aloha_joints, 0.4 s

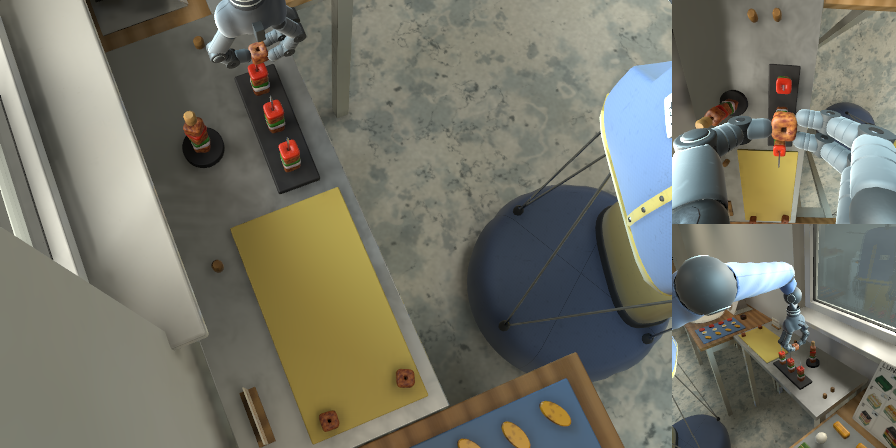R joints 125 44 -124 106 -75 21 -46, 750 -321 207, 0 0 -100, -97 -22 0, 24, tips 0 -24 158, 15 23 160, -15 22 160. Torso joints 622. Base. Camera 717 325 1342, -4 -28 -96, -99 15 0
[2.175, 0.768, -2.166, 1.847, -1.311, 0.360, -0.797, 0.16, 0.000, -0.024, 0.158, 0.015, 0.023, 0.160, -0.015, 0.022, 0.160, 0.622, 0.000, 0.000, 0.000]

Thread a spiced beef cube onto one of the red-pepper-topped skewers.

[2.180, 0.789, -2.185, 1.812, -1.323, 0.351, -0.853, 0.06, 0.000, -0.020, 0.157, 0.015, 0.019, 0.158, -0.015, 0.019, 0.159, 0.624, 0.000, 0.000, 0.000]
